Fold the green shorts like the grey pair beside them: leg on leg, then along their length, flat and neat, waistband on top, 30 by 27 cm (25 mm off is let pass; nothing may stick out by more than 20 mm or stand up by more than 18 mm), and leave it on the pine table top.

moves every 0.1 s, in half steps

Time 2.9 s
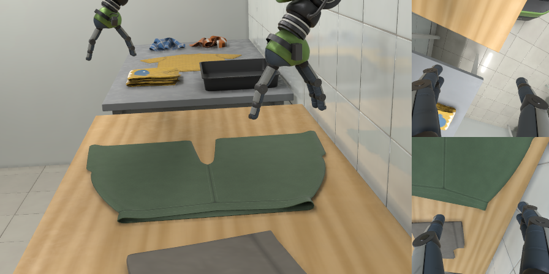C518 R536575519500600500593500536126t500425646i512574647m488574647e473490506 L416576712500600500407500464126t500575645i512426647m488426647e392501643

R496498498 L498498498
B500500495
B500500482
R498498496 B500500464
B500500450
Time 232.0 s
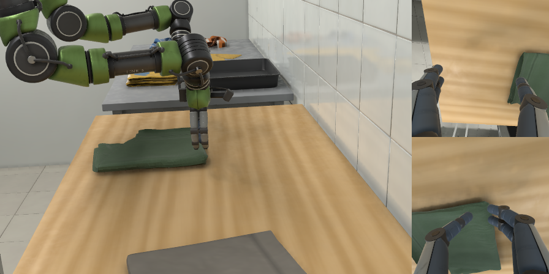C518 R490610574500600500495500400033t500474646i512524647m488524647e406546535 L478600666500600499505499400126t500575646i512426647m488426647e397542650

R498486488t500473500i500527500m500527500
R498482486t500472500i500529500m500529500
R496482485t500472499i500529499m500528499
R495482483t500472499i500529499m500529499
R495482481t500482500i500519500m500519500
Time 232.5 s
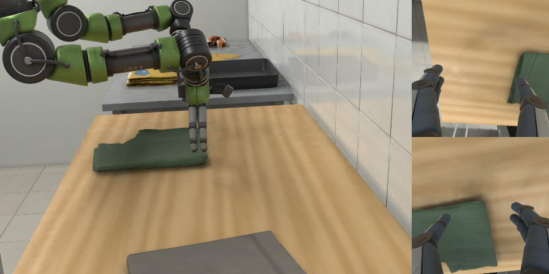C518 R490606572500600500495500400118t500432646i512567647m488567647e405546534 L478600666500600499505499400126t500575646i512426647m488426647e397542650

R494480477t500490499i500512499m500512499
R494480473t500496500i500504500
R493480471i500501500
R493482469500502500500t500498500m500501500
R494482464
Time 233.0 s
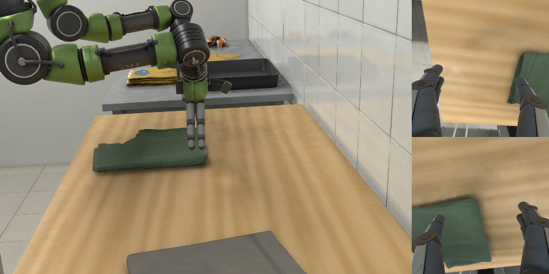C518 R489603566500600500495500400126t500425646i512574647m488574646e403546533 L478600666500600499505499400126t500575646i512426647m488426647e397542650

R492482463
R491482459500502500500
R489482455
R489484453500504500500
R488484449
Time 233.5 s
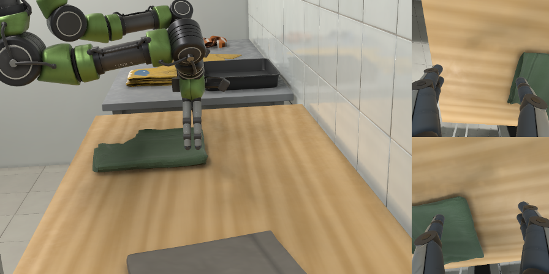C518 R488599557500600501493501400126t500424646i512574647m488574647e400547532 L478600666500600499505499400126t500575646i512426647m488426647e397542650

R488484447
R486484448500502500500
R485486446
R485488446498502500500
R485488446498502500500
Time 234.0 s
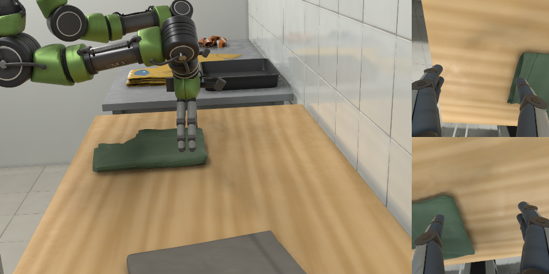C518 R485597547500600501492501400126t500424646i512574647m488574647e397547531 L478600666500600499505499400126t500575646i512426647m488426647e397542650

R486488448
R486490450500502500500
R487492454500502500500
R487492457
R488494463500502500500
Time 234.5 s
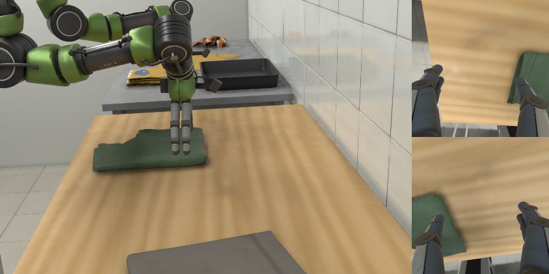C518 R483595537500600501490501400126t500424646i512574647m488574647e395547530 L478600666500600499505499400126t500575646i512426647m488426647e397542650

R492496473
hold
hold
hold
hold
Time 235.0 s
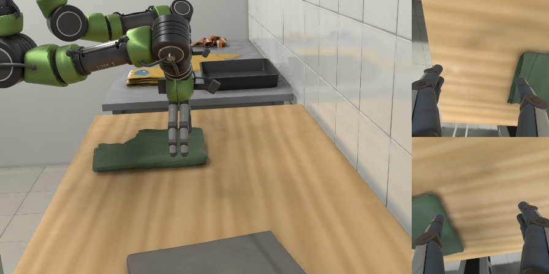C518 R482595534500600501490501401126t500424646i512574647m488574647e395547530 L478600666500600499505499400126t500575646i512426647m488426647e397542650

hold
hold
hold
hold
hold
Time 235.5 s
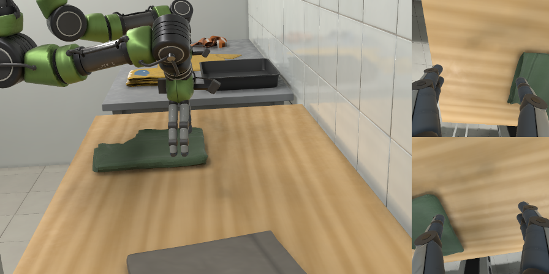C518 R482595534500600501490501401126t500424646i512574647m488574647e395547530 L478600666500600499505499400126t500575646i512426647m488426647e397542650

done
